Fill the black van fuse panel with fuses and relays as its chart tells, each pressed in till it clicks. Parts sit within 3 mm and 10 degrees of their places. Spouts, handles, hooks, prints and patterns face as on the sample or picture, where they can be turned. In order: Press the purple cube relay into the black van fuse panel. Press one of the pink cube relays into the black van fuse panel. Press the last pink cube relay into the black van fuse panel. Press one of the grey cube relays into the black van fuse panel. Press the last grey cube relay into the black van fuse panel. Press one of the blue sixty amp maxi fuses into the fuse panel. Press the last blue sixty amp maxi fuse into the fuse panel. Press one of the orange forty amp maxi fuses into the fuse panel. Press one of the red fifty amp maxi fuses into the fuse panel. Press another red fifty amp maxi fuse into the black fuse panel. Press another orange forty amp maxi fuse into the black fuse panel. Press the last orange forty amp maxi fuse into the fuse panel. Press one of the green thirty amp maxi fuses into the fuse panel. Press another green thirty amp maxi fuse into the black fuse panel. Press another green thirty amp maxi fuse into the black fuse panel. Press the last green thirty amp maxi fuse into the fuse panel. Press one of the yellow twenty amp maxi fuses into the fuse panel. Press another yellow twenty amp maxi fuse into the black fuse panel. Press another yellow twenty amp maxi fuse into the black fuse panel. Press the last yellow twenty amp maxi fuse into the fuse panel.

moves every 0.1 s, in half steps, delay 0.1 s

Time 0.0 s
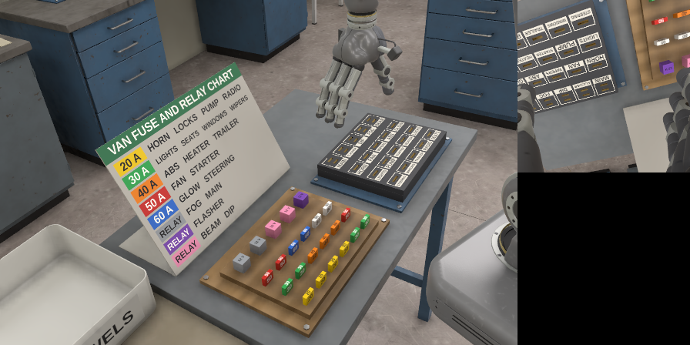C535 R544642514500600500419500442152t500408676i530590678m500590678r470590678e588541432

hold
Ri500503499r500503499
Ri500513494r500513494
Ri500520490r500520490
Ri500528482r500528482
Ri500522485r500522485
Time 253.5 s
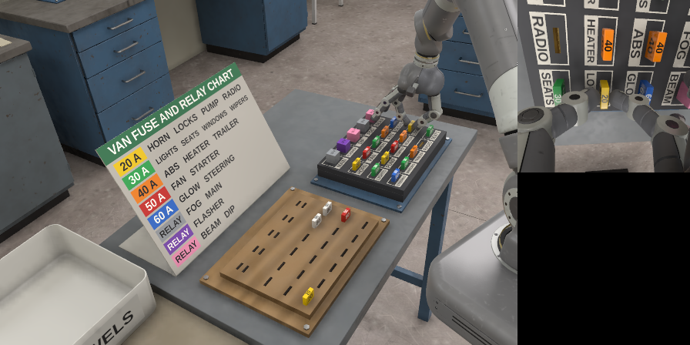C535 R588688561491599506418490557010t500483674i530597675m500516677r470595676e586566474

R501492498t500497501i500515491m500502501r500514492
R501478498t500497501i500516490m500502501r500517491
R493462489t500497501i500516490m500502501r500516490
R481446470i500512491r500513491
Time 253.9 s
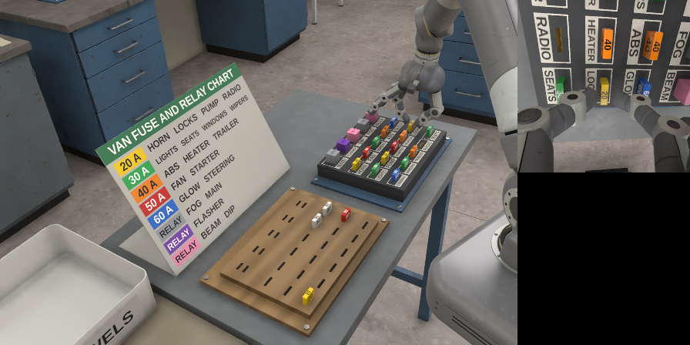C535 R588683560491599506418489557015t500480675i530613666m500518678r470611667e586563471

R467452443t500498501i500510493r500512491
R455474420i500508494
R448494409r500506495
R445500405r500503498
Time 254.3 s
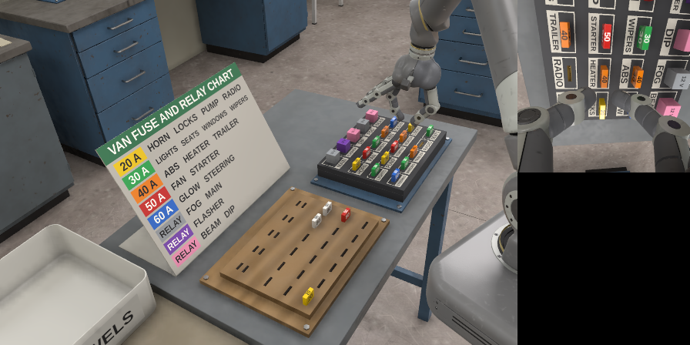C535 R579676544491599506418489557017t500479676i530624657m500519678r470623658e584553457

R446502404
R446502404
R445500405i500501499
R445500405
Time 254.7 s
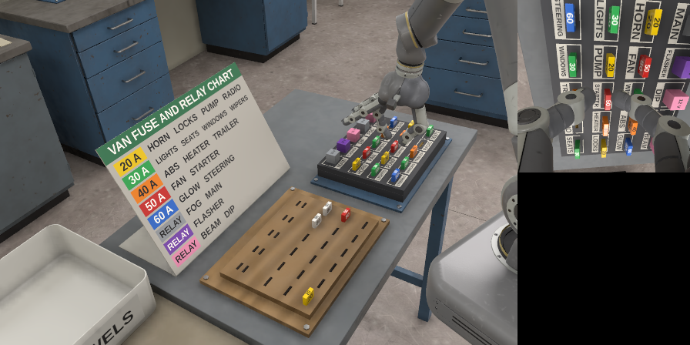C535 R566677523491599507418489557017t500479676i530624658m500519678r470625657e583546442

R446500404
R446500404
R445500405
R447502406i500502498
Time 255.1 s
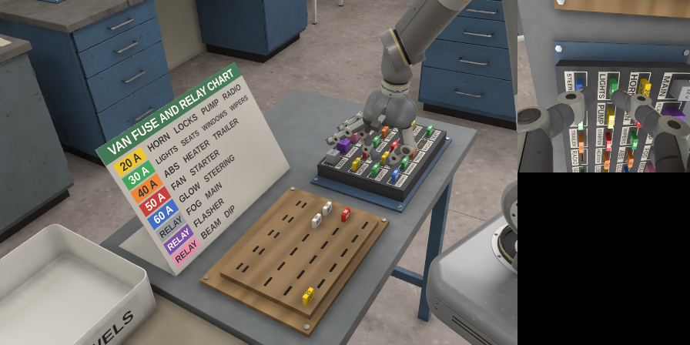C535 R554677502491599507418489557017t500479676i530623658m500519678r470625657e585541429

R447502406
R445500405
R445500405
R446500404
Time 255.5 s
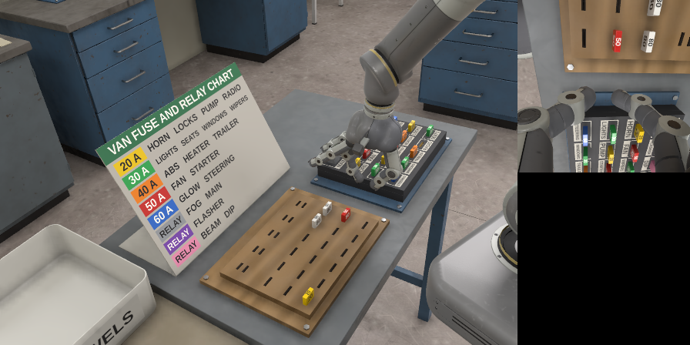C535 R541677481492599507418489557017t500479676i530623659m500519678r470625657e588538419

R448500404
R447500406
R445500405
R445502405
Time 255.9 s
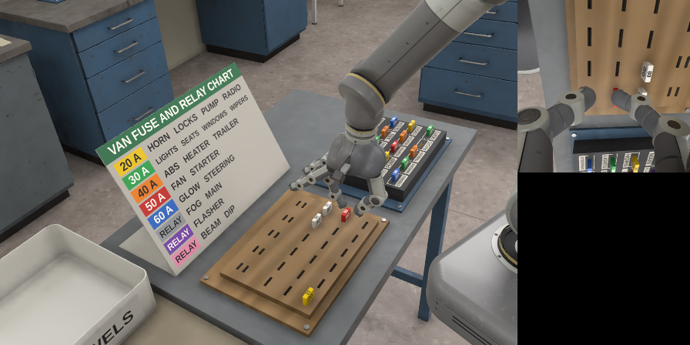C535 R529677459492599507418490557017t500479676i530623659m500519678r470625657e590538413

R445502405
R447500406
R447500406
R446502404
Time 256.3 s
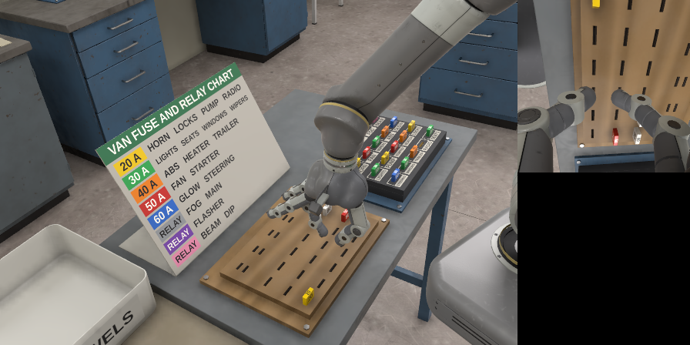C535 R517677438492599507418490557017t500479676i530623659m500519678r470625657e588538411

R448514409
R453530419
R466546441
R483556470
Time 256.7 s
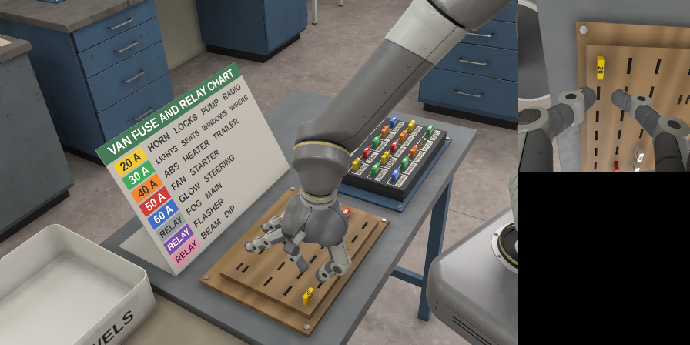C535 R507683421492599507418490557017t500479676i530623659m500519678r470625657e577540411

R496552492e451514501
R502538501
R502520501
hold
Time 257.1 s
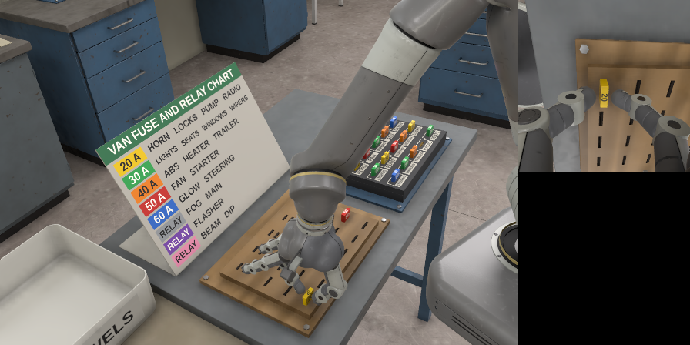C535 R506692420492599506418490557017t500479676i530623659m500519678r470625657e568542411

hold
R500500500
hold
Rt500505500i500502498m500496500
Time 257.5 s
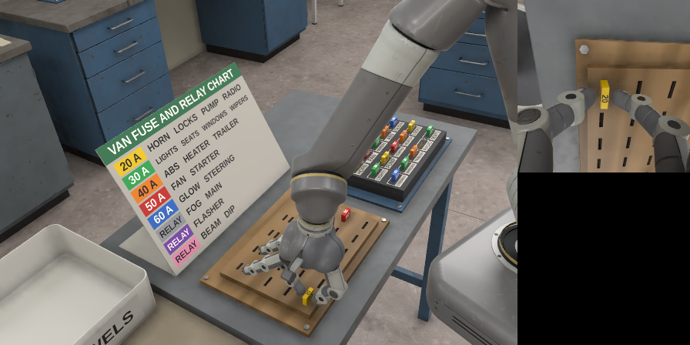C535 R506692420492599506418490557017t500479676i530623659m500519678r470625657e568542411

hold
Rm500496500
Rt500505500m500496500
Rt500505500m500496500
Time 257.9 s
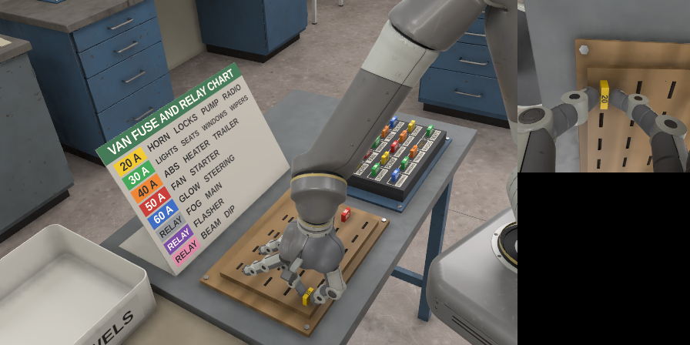C535 R506692420491599506418490557008t500483676i530622659m500515678r470625657e568542411

Rt500505500m500496500
Rt500506497i500502498m500491496r500499501
Rt500518491i500499501m500470484r500496503
Rt500530482i500496504m500454469r500493506
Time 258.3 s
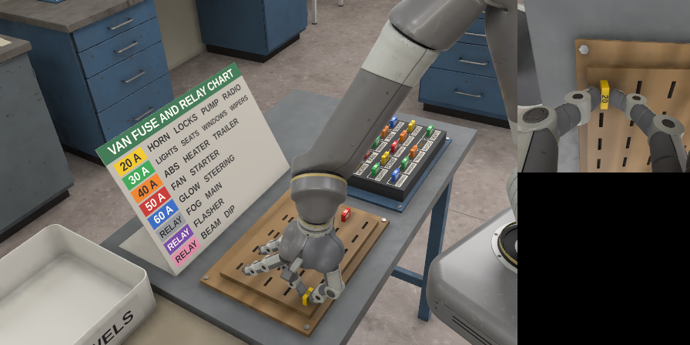C535 R506692420491599506418490557003t500486675i530621660m500513678r470624658e568542411

Rt500533480i500493506m500451465r500493506
R500492500t500533480i500491507m500451465r500492506
R500478500i500492506r500492506
R503454503i500493505r500492506
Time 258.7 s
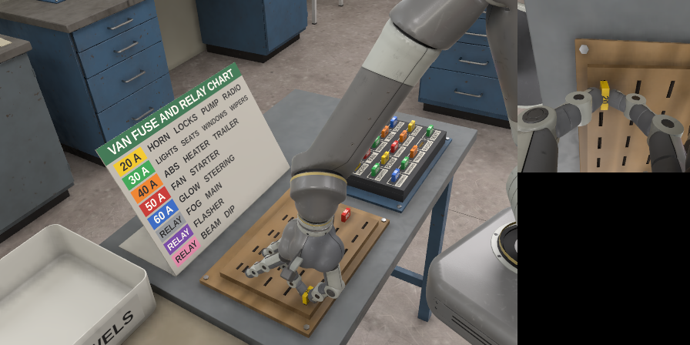C535 R506690420491599506418490557001t500488675i530613667m500512677r470614666e570542411

R505430510r500492505
R519426528i500496502r500492505
R537442556
R552464579t500532481i500497502r500493504
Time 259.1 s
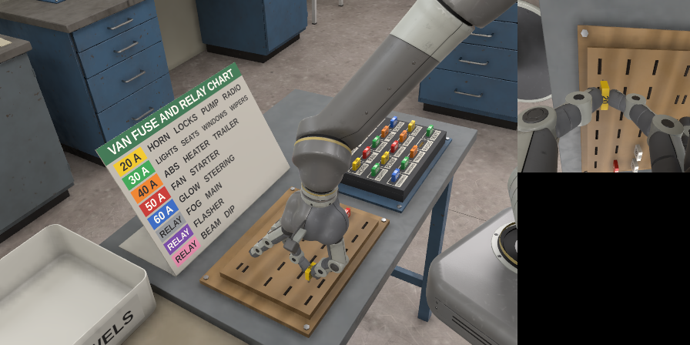C535 R510676426491599506418489557001t500488675i530607671m500512677r470605671e586538409

R560486588i500494503
R561498590
R561502590i500497502r500497502
R561500590i500496502r500497501
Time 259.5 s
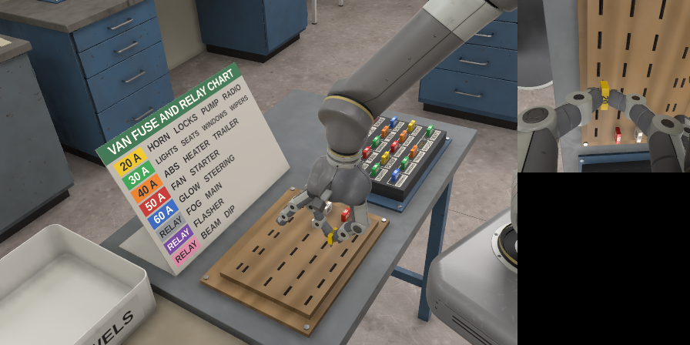C535 R524674446491599505418490557001t500488675i530601674m500512677r470600674e594537409

R561500590
R561502590i500498501r500499500
R561502590i500498500r500498501
R563500591
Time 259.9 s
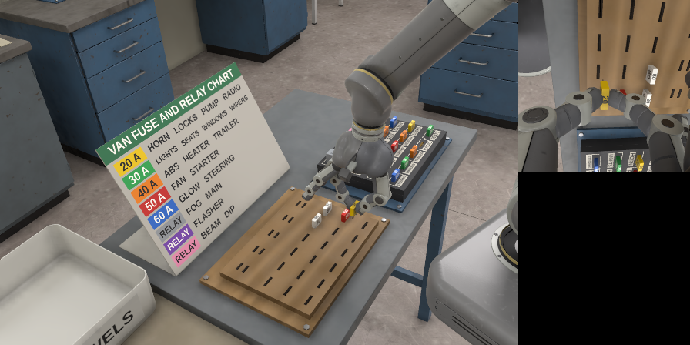C535 R538674466491599505418490557001t500488675i530599675m500512677r470598675e595537412

R561500590
R559500590i500497501r500498500
R561500590
R561500590
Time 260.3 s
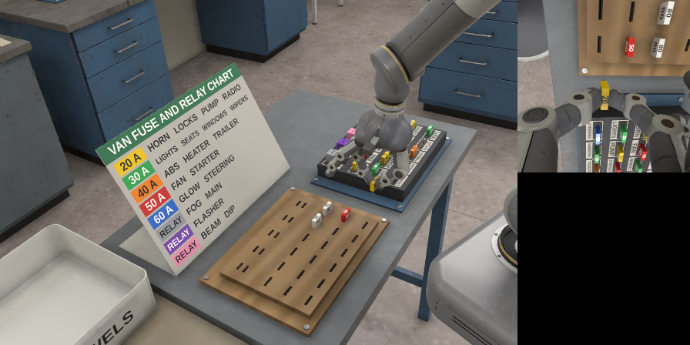C535 R552674486491599505418490557001t500488675i530595676m500512677r470594676e592538418

R561500590
R561500590
R561500590
R561502590
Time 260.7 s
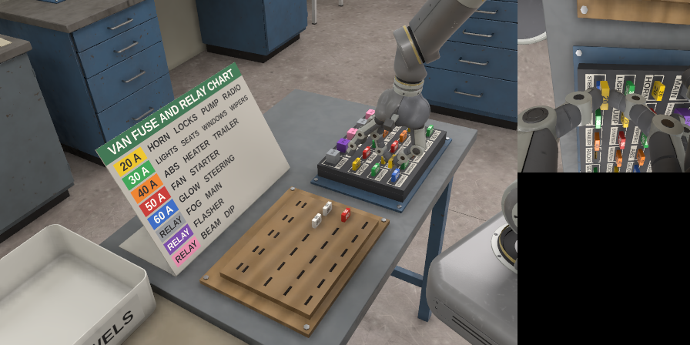C535 R566674506491599505418490557001t500488675i530595676m500512677r470595676e587540429

R561500590e479520558
R561500590
R559500590
R560502588
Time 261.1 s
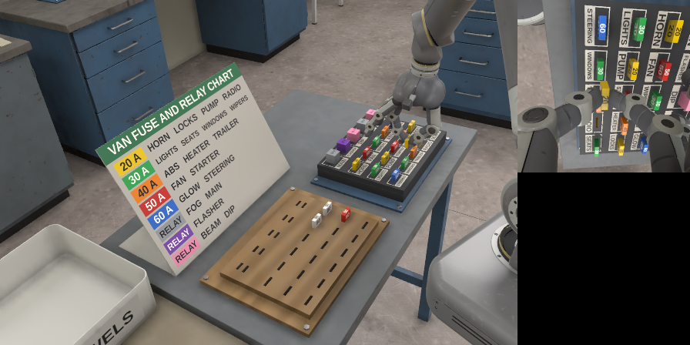C535 R579674526491599505418490557001t500488675i530595676m500512677r470595676e584546443

R557504583
R546516568
R530534545
R515542523
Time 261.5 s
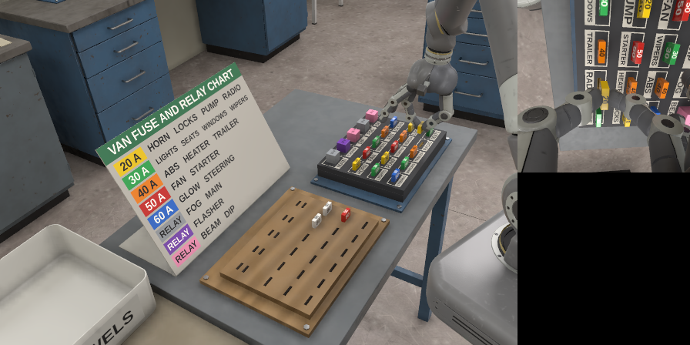C535 R590678541491599505418490557001t500488675i530595676m500512677r470595676e585553457

R504534506
R500518500
hold
hold
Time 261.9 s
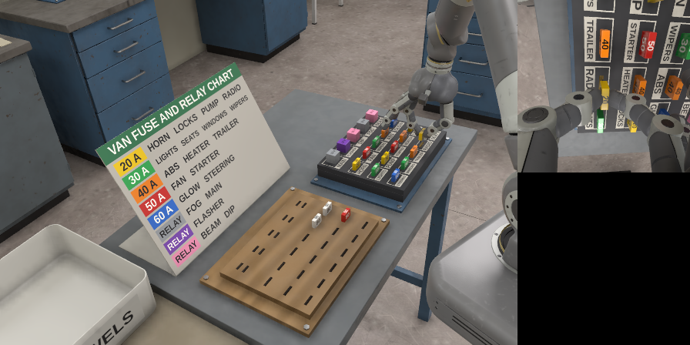C535 R590683542491599506418490557001t500488675i530595676m500512677r470595676e585555460

hold
R501506498
R501514498
R501518498
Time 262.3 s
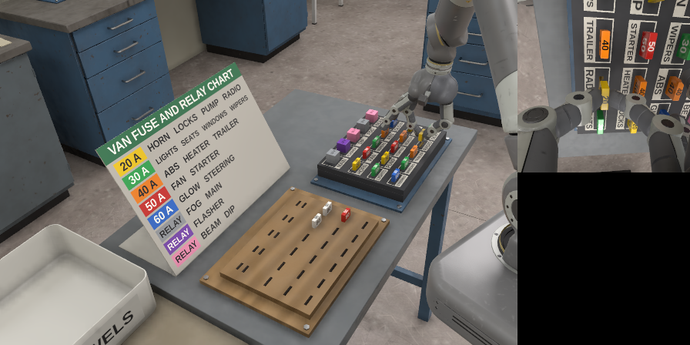C535 R590684541491599506418490557001t500488675i530595676m500512677r470595676e585555460

R501520498
R500522500
R500530500
R501534498
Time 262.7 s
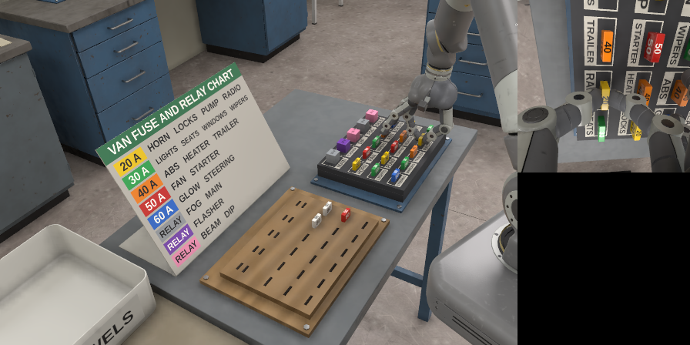C535 R591688541491599506418489557001t500488674i530595676m500513677r470595676e584556462

R499536497
R498536499
R498532499
R498520499
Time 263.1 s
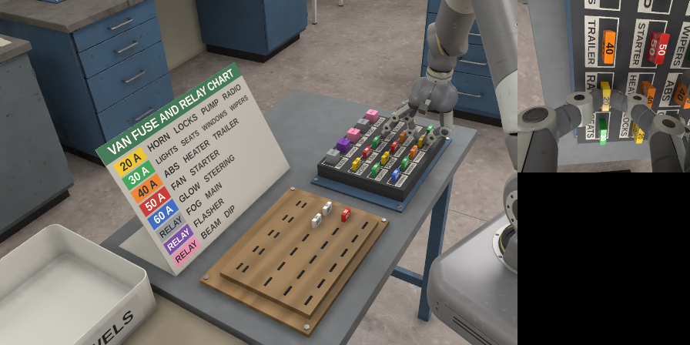C535 R591689541491599507418489557001t500489673i530595676m500513676r470595676e585556463

R498506499
R498500499
R498496499
R498496499
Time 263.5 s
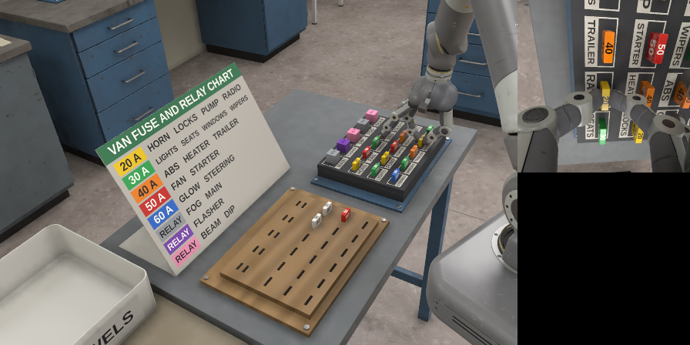C535 R591688541491599506418490557001t500488674i530595676m500513677r470595676e585556462

hold
hold
R500500500
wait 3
Rt500520490m500468483
Rt500504499m500494498
Rt500499500m500501500
